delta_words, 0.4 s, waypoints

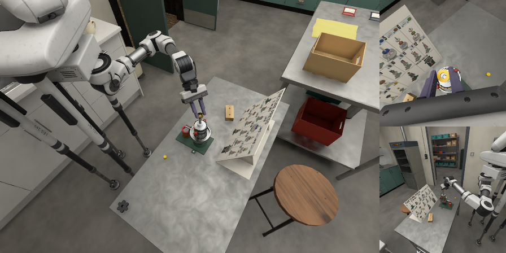R 17 651 489, 29 79 -55, -89 0 -46, 27. Base. Camera 928, -4 84 54, 100 5 0

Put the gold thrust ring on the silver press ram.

R down 25 away 1 tipaway 0 close 8 B500500500
